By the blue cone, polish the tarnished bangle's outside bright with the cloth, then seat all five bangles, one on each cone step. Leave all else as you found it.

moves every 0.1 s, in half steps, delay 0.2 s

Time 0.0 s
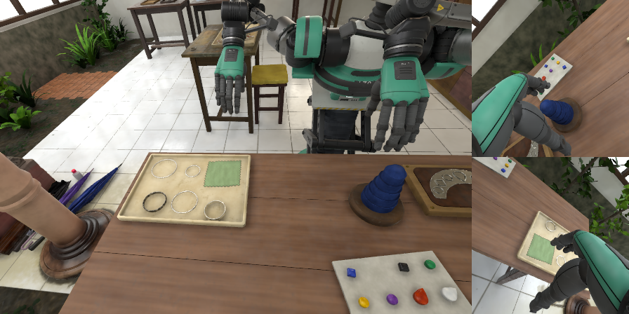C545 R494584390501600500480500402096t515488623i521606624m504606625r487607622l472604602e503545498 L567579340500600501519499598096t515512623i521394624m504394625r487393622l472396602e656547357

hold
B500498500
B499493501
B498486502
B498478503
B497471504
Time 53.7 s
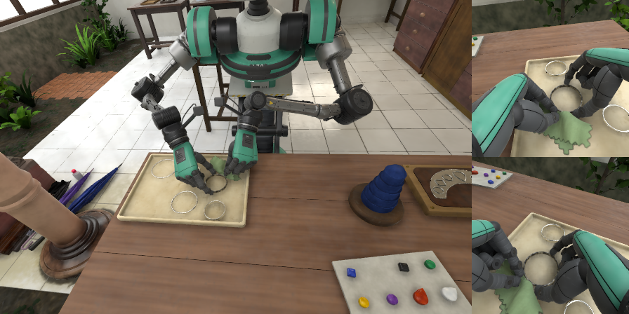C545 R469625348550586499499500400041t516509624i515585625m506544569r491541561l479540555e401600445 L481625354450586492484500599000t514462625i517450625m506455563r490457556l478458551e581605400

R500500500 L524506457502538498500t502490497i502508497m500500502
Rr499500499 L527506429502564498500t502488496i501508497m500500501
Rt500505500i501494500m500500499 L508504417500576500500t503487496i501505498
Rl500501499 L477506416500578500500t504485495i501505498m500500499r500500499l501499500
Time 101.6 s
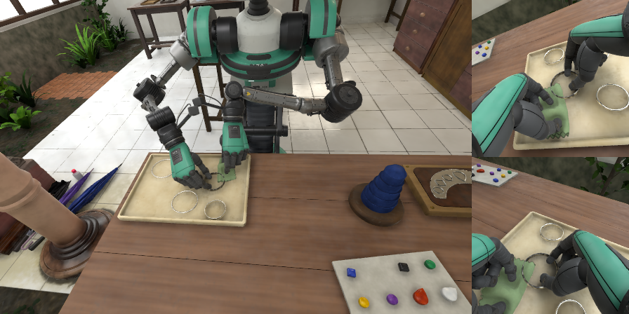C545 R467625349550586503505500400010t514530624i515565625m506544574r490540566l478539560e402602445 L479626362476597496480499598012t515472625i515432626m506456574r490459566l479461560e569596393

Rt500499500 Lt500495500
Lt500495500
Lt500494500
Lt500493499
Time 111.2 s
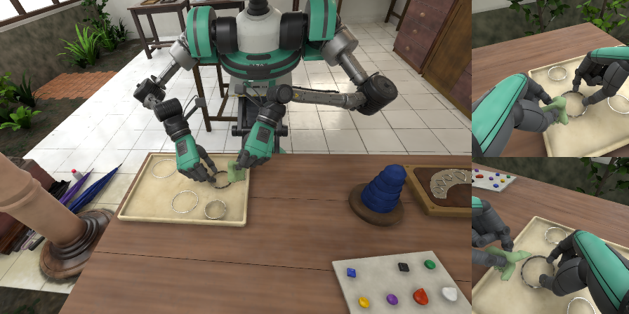C545 R474621351551586500499500400012t515528625i515566626m507544574r490540566l479539559e404603444 L491617354450587505510500600000t517457623i516441624m507455562r490457556l478458551e597596400

R502518502
R500512500
hold
hold
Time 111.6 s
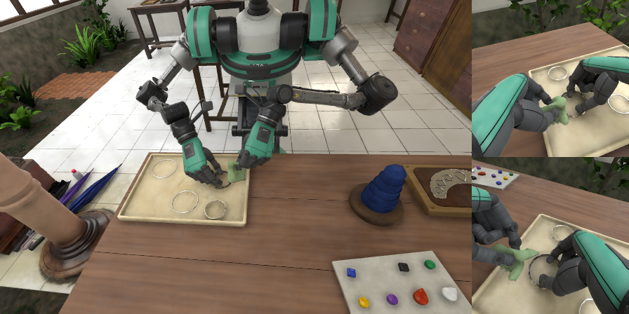C545 R476624351550586500499500400012t515528625i515566626m507544574r490540566l479539559e405604444 L491617354450587505510500600000t517457623i516441624m507455562r490457556l478458551e597596400

hold
Rt500494500i500505500
Rt500486500i500511500
Rt500482499i500513500
hold
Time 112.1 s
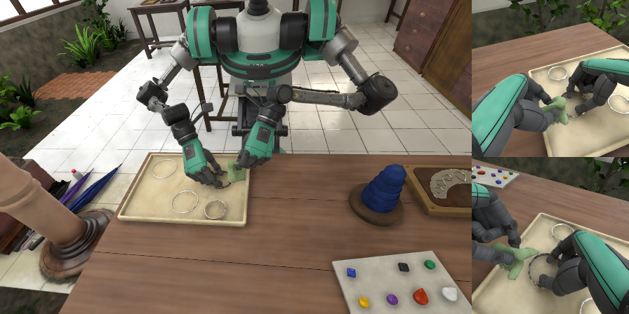C545 R475625351550586500499500400016t515525625i515568626m507544574r490540566l479539559e405604444 L491617354450587505510500600000t517457623i516441624m507455562r490457556l478458551e597596400

Rt499485499i499513500
Rt499484500i499516500
Rt499483501i498518501
Rt499481501i498520501
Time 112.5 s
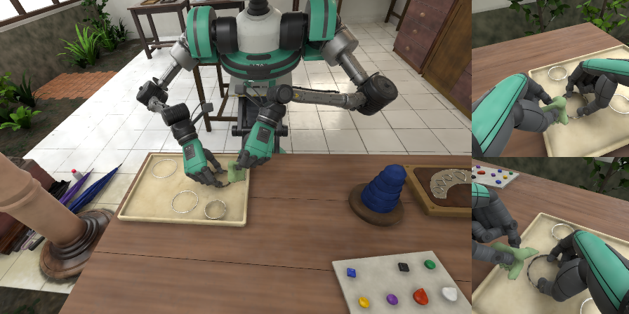C545 R476625351550586500499500400020t516521622i516568624m506544574r490540566l479539559e405604444 L491617354450587505510500600000t517457623i516441624m507455562r490457556l478458551e597596400

Rt499480501i498522501
Rt499478501i498524500
Rt499477501i498526500
Rt499475500i498528499
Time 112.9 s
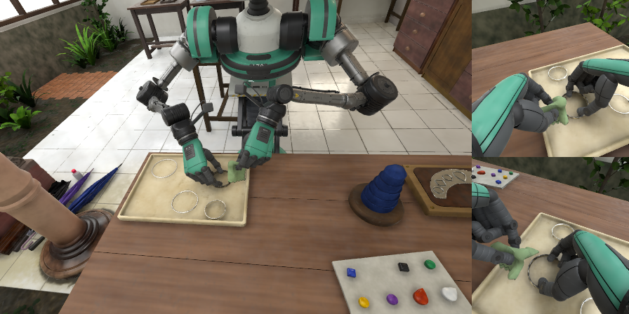C545 R475625351550586500499500400020t515522623i516569624m506544574r490540566l479539559e405604444 L491617354450587505510500600000t517457623i516441624m507455562r490457556l478458551e597596400

Rt499473500i498530499
Rt499471500i499532499
Rt499469499i499533498
Rt499467498i499535498
Rt498465497i498536497
Rt498465497i498538497
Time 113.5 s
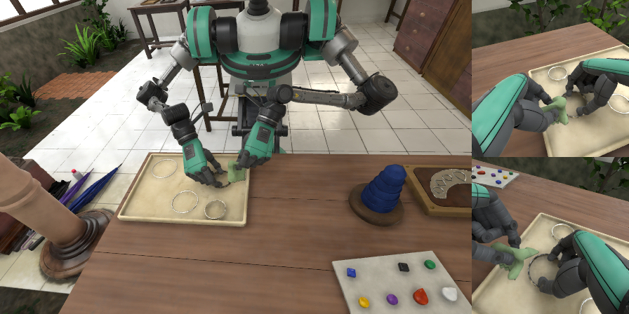C545 R475625351550586500499500400019t516523624i516570624m506544574r490540566l479539559e405604444 L491617354450587505510500600000t517457623i516441624m507455562r490457556l478458551e597596400

Rt500467498i498540496
Rt499475500i498523500
Rt499484501i499512501
Rt499488501i499509501
R496500500t499489501i500505501
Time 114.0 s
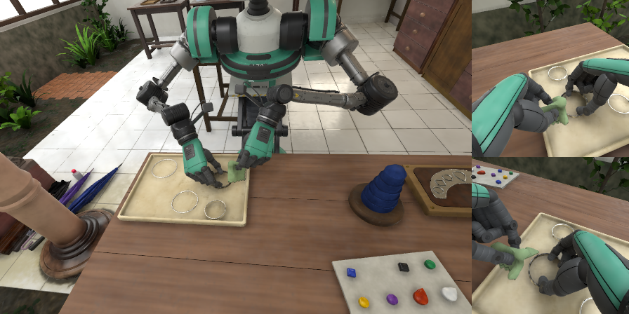C545 R475625351550586500499501400018t516524623i515571625m506544574r490540566l479539559e405604444 L491617354450587505510500600000t517457623i516441624m507455562r490457556l478458551e597596400

R492500499t500496500i500503500m500500497r500501498l500500498
R485500495t500495500i500504500r500500497
R479500492t500495501i499506501m500500497r500500497l501500497
R479500492t500494501i499507501m500500498r500500498
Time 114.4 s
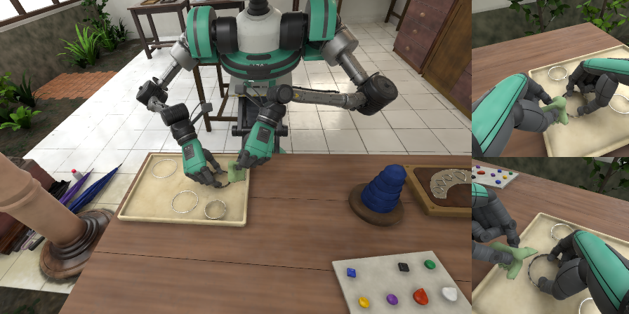C545 R474625351550586500499500400019t515523623i516570624m507544572r490540564l478539558e404604445 L491617354450587505510500600000t517457623i516441624m507455562r490457556l478458551e597596400

R483500494t500493501
R492502497i499508501
R498504500m500500501r500500501l500500501
hold
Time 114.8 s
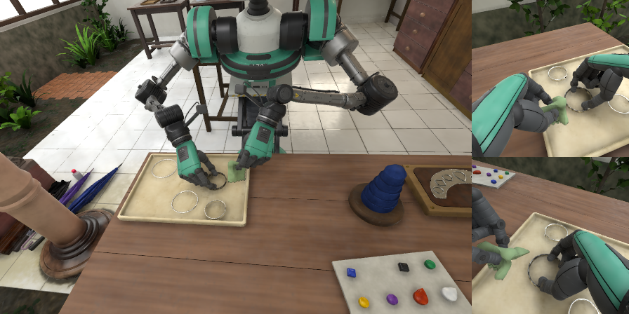C545 R471625349550586500499500400019t516523624i516570625m507544570r490540562l479539556e403603445 L491617354450587505510500600000t517457623i516441624m507455562r490457556l478458551e597596400

R500504500500500502500t499492501m500500502
Rr500500501l500500501
hold
Rm500500501r500500501
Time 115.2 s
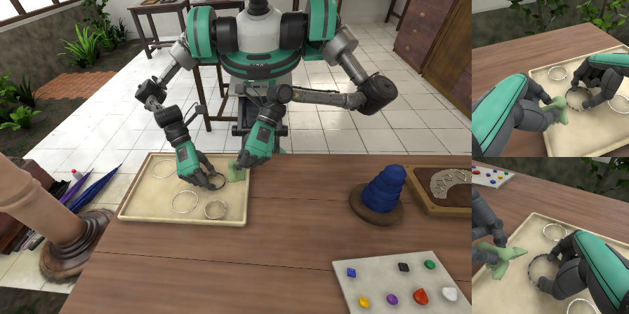C545 R470625349550587499499500400019t516523624i516570625m507544572r490540563l479539557e403603445 L491617354450587505510500600000t517457623i516441624m507455562r490457556l478458551e597596400

L498508496500498500500
L493520491500494500500
Rl500500501 L491530491500494500500
L491532495500496500500
L490528497
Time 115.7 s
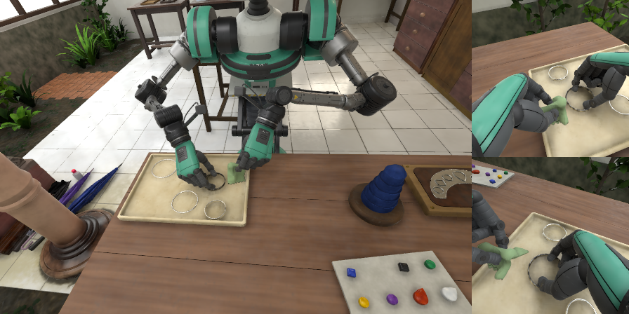C545 R470625349550587499499500400019t516523624i516570625m507544573r490540564l479539558e403603445 L490619353450587504507500600000t517457623i516441624m507455562r490457556l478458551e596598400

L486520499
L484512500
L484506498
L484502498
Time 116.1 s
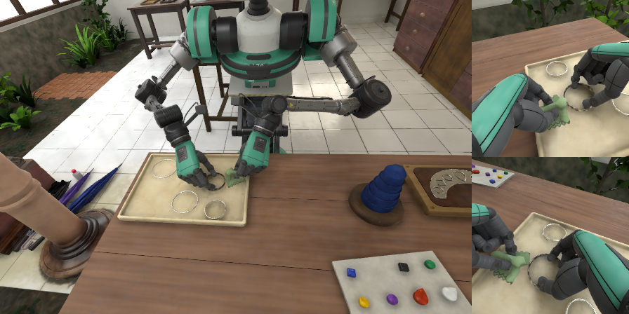C545 R470625349550587499499500400019t516523624i516570625m507544573r490540565l478539559e403603445 L487625352450587504506500600000t517457623i516441624m507455562r490457556l478458551e593600400

L486500499
L490500499
hold
hold
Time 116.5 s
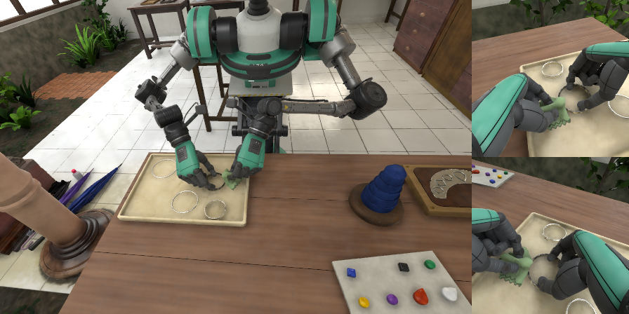C545 R470625349550587499499500400019t516523624i516570625m507544573r490540565l478539559e403603445 L484625352450587503506500600000t517457623i516441624m507455562r490457556l478458551e590600399

hold
R502506502i499509501r500500501 L498500484500514500500
Rt499490501i499510501m500500501 L495502468500526498500
Rt499489501i499511501r500500501 L490502459500532500500
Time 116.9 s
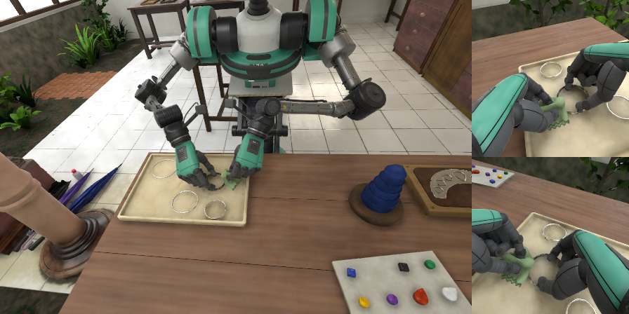C545 R470625349550587499499500400018t516523624i516570625m507544573r490540565l478539559e403603445 L484625351450587505510500600000t517457623i516441624m507455562r490457556l478458551e590600399

Rt499488501i499512501m500500501r500500501l501500501 L484500461500534500500
Rt499486501i499514501 L482500462500534500500e482474480
Rt499484501i499516500 L480498466500532500500
Rt498481501i499518500 L486500479498520502500
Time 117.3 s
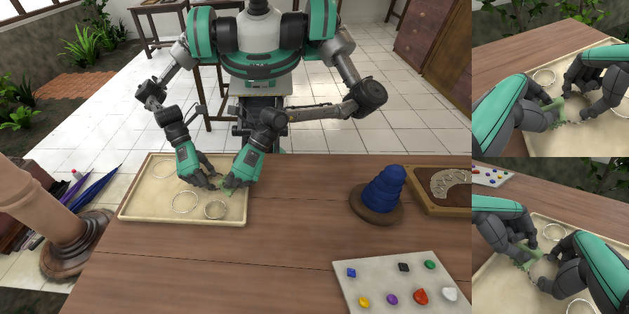C545 R470625349550587499499500400018t516523624i516570625m507544574r490540566l479539560e403603445 L481625343453587517533499594000t516457623i516441624m507455562r490457556l478458551e588595396

Rt498479500i499521500 L491500493
Rt497477500i498523500 L498502500500500500500t500495498i501505498
Rt497475500i498526500 Lt500494498i501507498
Rt497472500i498528499 Lt500493498
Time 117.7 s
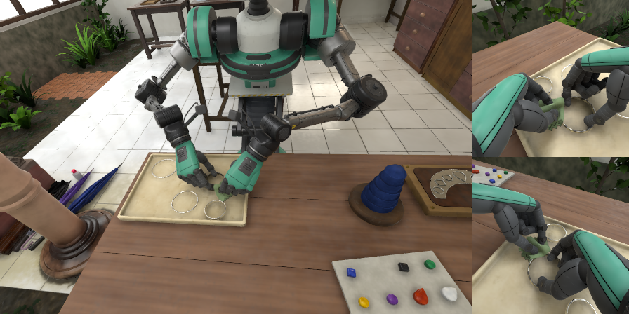C545 R470625349550587499499500400019t516523623i516570624m507544574r490540566l479539560e403603445 L480625341454587521541500591000t516457622i516441624m507455562r490457556l478458551e586594394

Rt497470499i498531498
Rt497467499i498533498
Rt496465498i498535497
Rt496463497i498538497 L500500502
Rt496461496i498540496 L508502517500486500500
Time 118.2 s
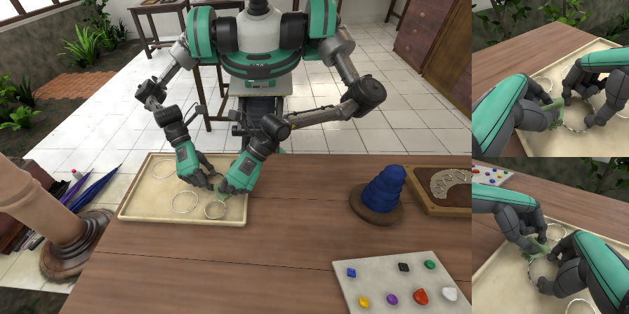C545 R470625349550587500499500400019t516523624i516570624m507544574r490540566l479539560e403603445 L480625341454587521541500591000t516456623i516440624m507455562r490457556l478458551e586594394

Ri499542495 L518504536500468500500i501508497
Rt498463496i499543494 L517502553500456500500
Rt498465497i499544495 L511500553500454500500t501493497
R502508500t498467497i499544494 L501498550500454500500
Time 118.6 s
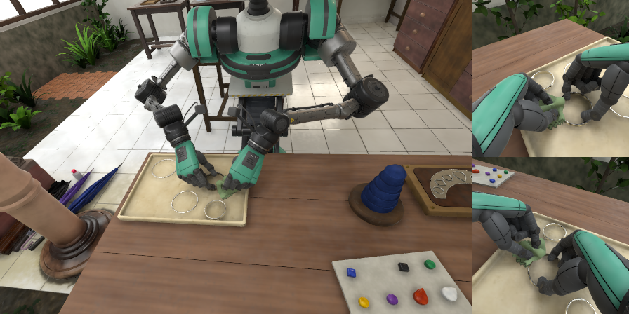C545 R470625350550587500499501400019t516523624i516571624m507544574r490540566l479539560e403603445 L482625348451587510520500598000t516456623i516440624m507455562r490457556l478458551e590597397

Rt499469498 L493500547500454500500e472522505
Rt499471498 L482500544500452500500e454520499
Rt499472499 L476498539500454500500
Rt500472499 L480498524500468500500
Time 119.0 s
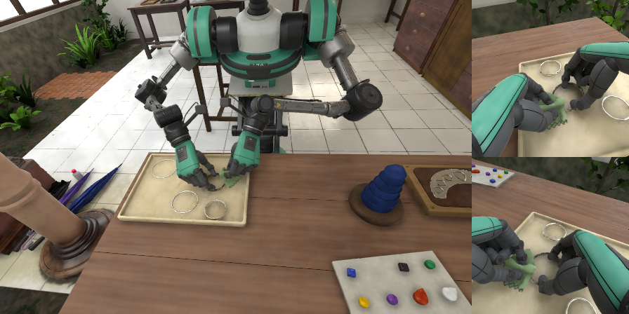C545 R470625349550587500499500400017t517527622i516575625m507544574r490540566l479539560e403603445 L481626356450587496491500600000t516456623i516440624m507455562r490457556l478458551e585602399

Rt500471500
L500500500
hold
Rt500470502
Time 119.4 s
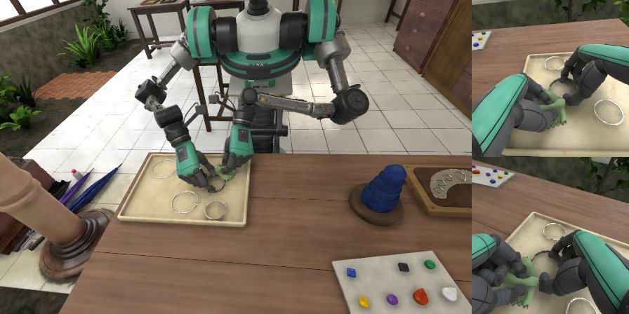C545 R470625349550587499499499400016t518530620i516578625m507544574r490540566l479539560e403603446 L479625359452587489477500597000t516456623i516440624m507455562r490457556l478458551e579604399

hold
Ri498536494
Ri498536493 L500500498
Ri497536493
L500500498
hold
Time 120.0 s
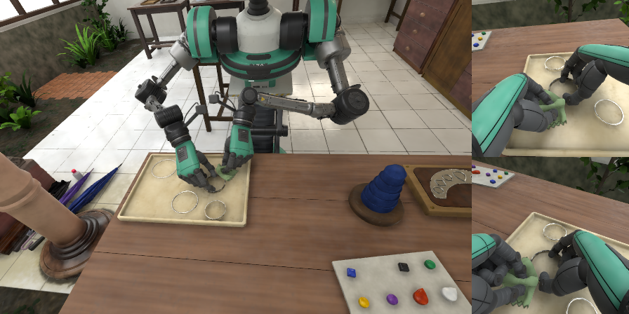C545 R471625349550587499499499400016t518530620i516579626m507544574r490540566l479539560e403603446 L479625359452587489477500597000t516456623i516440624m507455562r490457556l478458551e579604399

R500506500502500500500
hold
hold
hold
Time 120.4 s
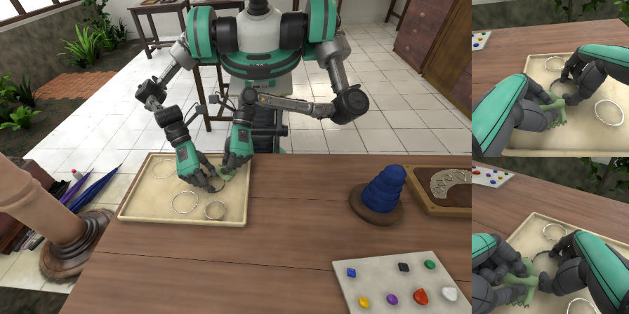C545 R471625349550586499499499400016t519530620i515579626m507544574r490540566l479539560e403603446 L479625359452587489477500597000t516456623i516440624m507455562r490457556l478458551e579604398

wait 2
Rt497479504i499507500
R500504500t496483504i499498500
Rt497484504i500497500
R502504502t497489502i500499500
Rt497495501
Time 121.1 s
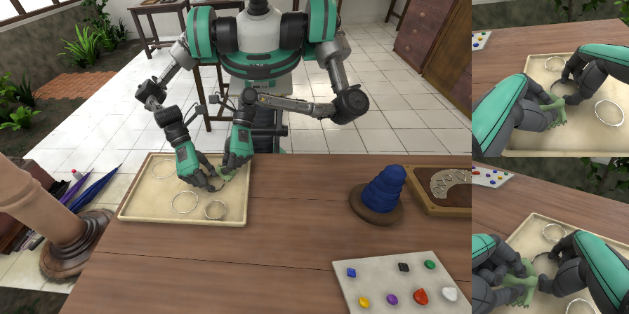C545 R470625349550587499499499400018t518524623i515572625m507544574r490540566l479539560e403603445 L479625359452587489477500597000t516456623i516440624m507455562r490457556l478458551e579604398

Rt498505500i500493499m500500499r500500499l500500499
Rt499514497i501486496m500500497r500500497l500500497
Rt500511498i501490498
Rt499492502i499509502m500500502r500500501l500500501
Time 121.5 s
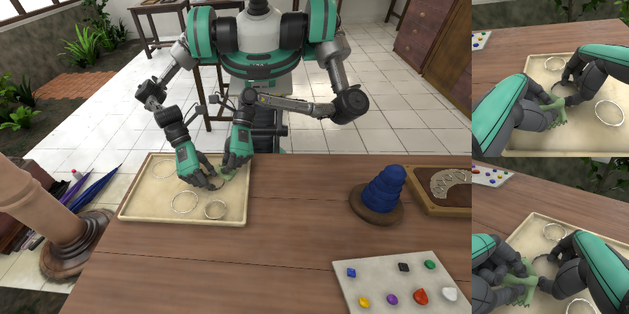C545 R470625349550587500499500400011t516528623i516564624m507544572r490540565l479539559e403603445 L479625359452587489477500597000t516456623i516440624m507455562r490457556l478458551e579604398

Rt498483503i498515503m500500502l500500502
Rt498481503m500500502
Rt498486501i499507501
Ri499508501
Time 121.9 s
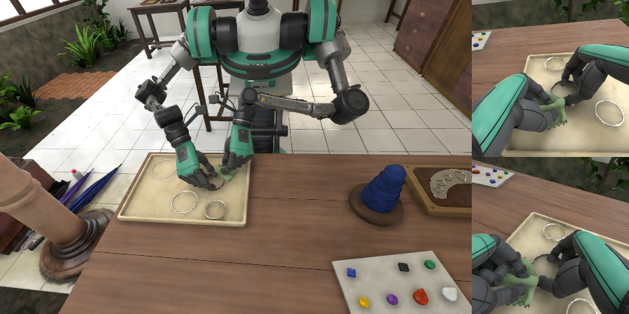C545 R471625349550587499499500400018t516523624i515569625m507544573r490540566l479539559e403603445 L479625359452587489477500597000t516456623i516440624m507455562r490457556l478458551e579604398

R500500500t497487500i499509501
Rt497487500i499511501
Rt497486500
Ri499513501
Ri499514501
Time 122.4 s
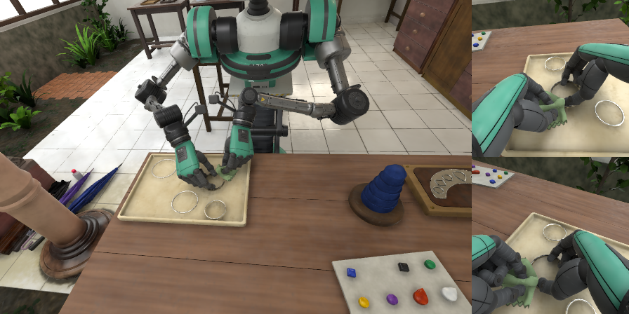C545 R470625349550587500499500400020t515522624i516569625m507543574r490540566l479539559e403603445 L479625359452587489477500597000t516456623i516440624m507455562r490457556l478458551e579604398

Rt498485501i499515501 L500500498
R502504502i499516501 L497502494500502500500
R502506502i498517501 L500504484500510500500
Rt498484500i498518500 L513504469500530500500
Rt498482500i498518500 L521502452500550500500i501508498
R504508500i499518500 L516502436500560500500
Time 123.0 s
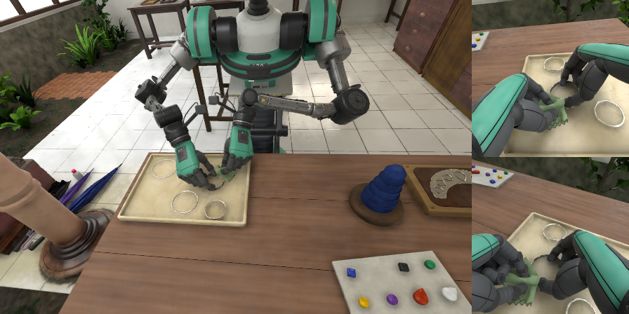C545 R470625349550587499499500400019t515523624i515570625m507543574r490540566l479539559e403603445 L479626357451587491482500598000t516457623i516441624m507455562r490457556l478458551e582603398

Rt498479501 L499502432500562500500
Rt498479501i499519501 L481502436500560500500
Rt498478501 L479500452500544500500
Rt498477500i499520500 L498500496500504500500e502490496
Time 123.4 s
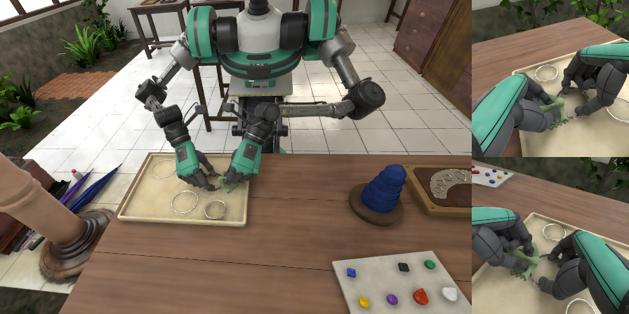C545 R470625349550587499499500400019t515524623i515571625m507543574r490540566l479539559e403603445 L481626345452587512524500597000t516457623i516441624m507455562r490457556l478458551e587596396

Rt498476500i499521500 L514502541500464500500e523512512
Ri499523500 L515502565500444502500e516528518
Rt498475500i499521500 L503500568498440502500
Rt500492501i500504501 L486498562498440500500
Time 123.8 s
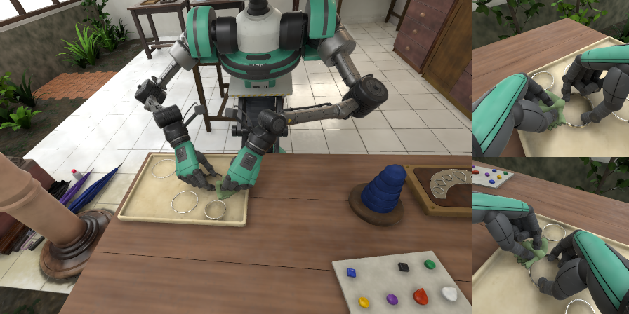C545 R470625349550587499499500400019t515522623i515570625m507543574r490540566l479539559e403603445 L481626346452587511520499598000t515457623i516441624m507455562r490457556l478458551e589597397

Rt500501500i500497500m500500497r500500497l500500498 L477498551500446500500
Rt501504500i501494499l501500497 L481498530500468502500
Ri500497500m500500497r500500497 L491500511
Rt499497501i499506501m499500500r500500499l501500500 L500500502500496500500
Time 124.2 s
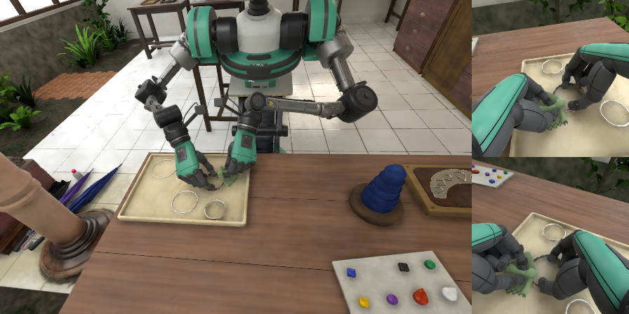C545 R470625349550587500499500400017t515523623i516568625m507544572r490540564l479539558e403603445 L479626357451587492483500598000t515457623i516441624m507455562r490457556l478458551e580603398

Rt499494501i499509501m499500502r500500502l500500502 L502500500
Rt498493501i499508501m500500502
Rt499492501i499508501m500500502r500500502l500500502
Rt499491501i499509501m500500502r500500502
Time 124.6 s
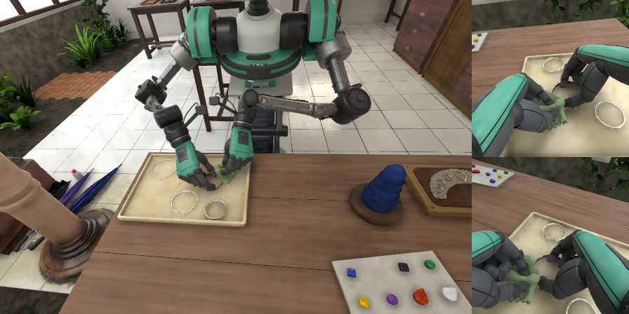C545 R470625349550587500499500400017t516524624i516568625m506543572r490540564l479539558e403603445 L478626357451587490480500598000t515457623i516441624m507455562r490457556l478458551e580603398

Rt499490501i499510501 L505500491500510500500
Rt498489501i498511501 L517502472500530500500e544480498
Rt498488501i498512501 L523502453500548500500e560468496
Rt498486501i498513501 L516500440500558500500
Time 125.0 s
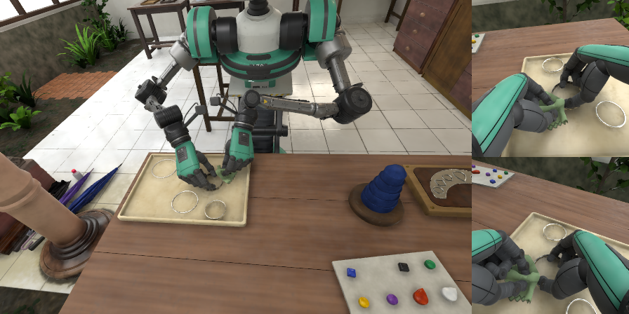C545 R470625349550586499499500400017t516524624i516569625m506543574r490540566l479539559e403603445 L480626356451587495489500599000t515457623i516441624m507455562r490457556l478458551e583601398

Rt498485501i498514501 L502502436500560500500
Rt498485501i498515501 L485502435500558500500
Rt498484501i498516501 L478500444500550500500
Rt498483501 L485500467500528502500
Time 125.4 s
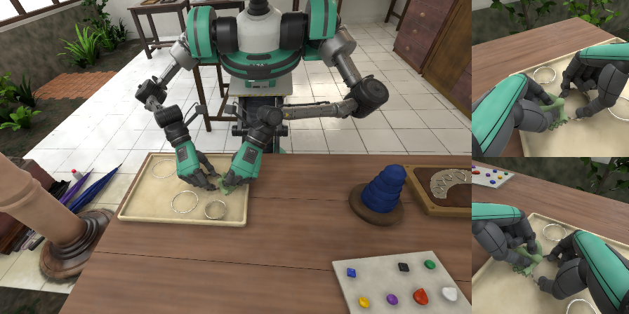C545 R471625349550587499499499400018t516524624i515570625m506543574r490540566l479539559e403603445 L481626344453587515530500596000t516457623i516441624m507455562r490457556l478458551e588594395

Rt497482501i498518500
Rt497481501i498519500 L500500500
L500500500
R502508502t498480501i498520501
